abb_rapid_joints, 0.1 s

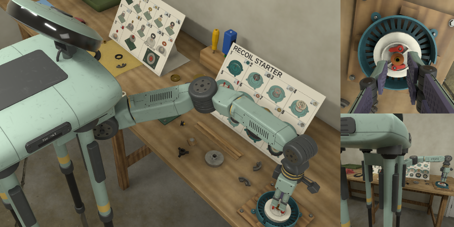R joints 32 106 92 62 75 96 -19, 505 -575 95, 0 0 -100, -97 -26 0, 27. Torso joints 619. Base. Camera -199 -854 1163, 46 53 -71, 76 -65 0
MoveAbsJ [32.4,106.1,92.2,61.6,74.7,95.7,-19.4], vmax, fine, tool0;
g_MoveTo 26.9;
Set_torso [619.1];
Set_base [0.0,0.0,0.0];

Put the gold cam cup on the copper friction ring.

MoveAbsJ [30.9,106.8,91.7,63.5,74.2,95.9,-19.9], vmax, fine, tool0;
g_MoveTo 56.9;
Set_base [-0.1,0.0,0.0];
